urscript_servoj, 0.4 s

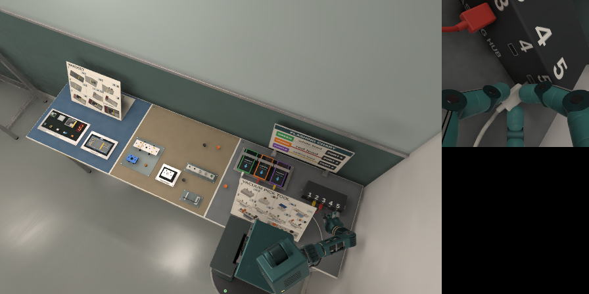R joints -42 28 50 39 -91 -4, 349 441 44, 1 72 -69, 88 32 36, 15, tips 0 -15 152, 11 7 149, -16 9 152. Torso joints 825. Base. Camera -63 -119 1848, -19 36 -91, 92 39 -3
servoj([-0.7378, 0.4959, 0.8745, 0.6768, -1.5933, -0.0693])
rq_move(230)
set_thumb([0.000, -0.015, 0.152])
set_index([0.011, 0.007, 0.149])
set_middle([-0.016, 0.009, 0.152])
set_torso([0.825])
set_base([0.000, 0.000, 0.0000])

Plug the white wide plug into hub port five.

servoj([-0.7442, 0.5160, 0.8303, 0.6681, -1.5727, -0.0863])
rq_move(255)
set_thumb([0.000, -0.010, 0.149])
set_index([0.012, 0.006, 0.149])
set_middle([-0.009, 0.003, 0.148])
set_base([0.000, 0.000, 0.0002])
